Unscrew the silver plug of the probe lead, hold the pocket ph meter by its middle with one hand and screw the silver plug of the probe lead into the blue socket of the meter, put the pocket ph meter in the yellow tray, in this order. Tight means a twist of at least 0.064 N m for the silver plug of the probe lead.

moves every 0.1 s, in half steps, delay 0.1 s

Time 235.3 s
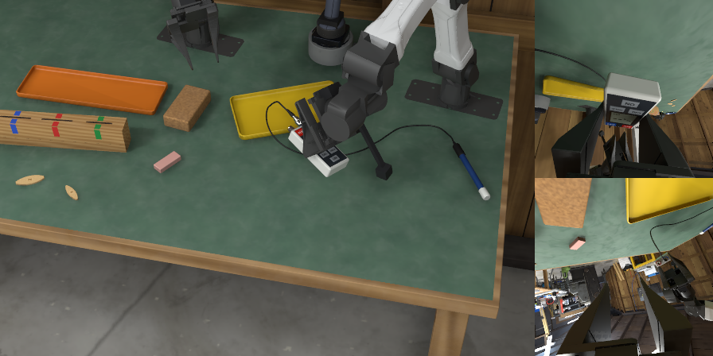C546 R453772592522557421597493522050 L507789548442573536430477432055

R336512561563550518500 L472476552508382490500
R367502545547540517500 L466474554504378495500
R407494526531528511500 L469482554505378497500
R444492513517518508500 L474494555507378496500
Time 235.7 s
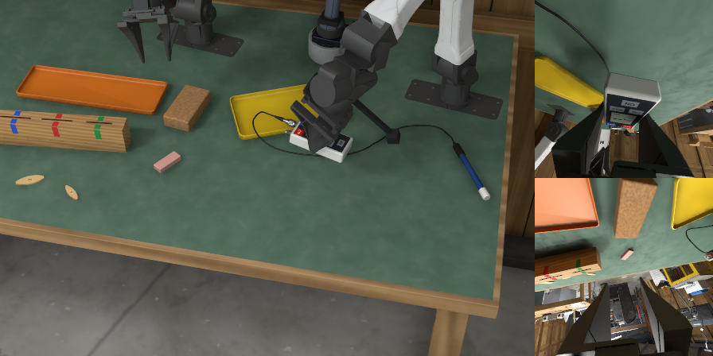C546 R428774598498578438600497494050 L508791559442580516461489409055

R468492507 L479504559508378494500
L485510560507378493500
L489518563507380488500
L490520564506382487500
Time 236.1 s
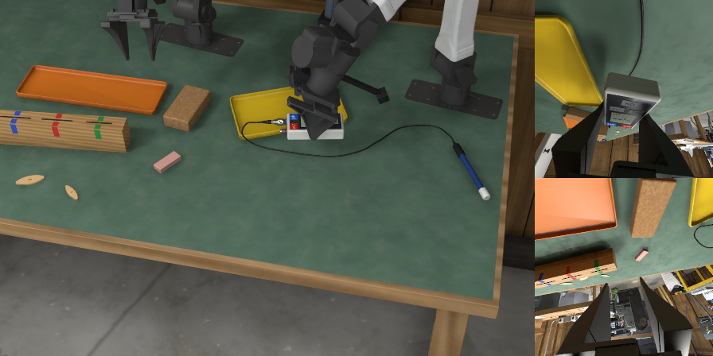C546 R422774599492582443599500487050 L505794571447585493504494400055

L488522565504386488500
L491528566506396487500
L489526560504412488500
L486514548500434493500
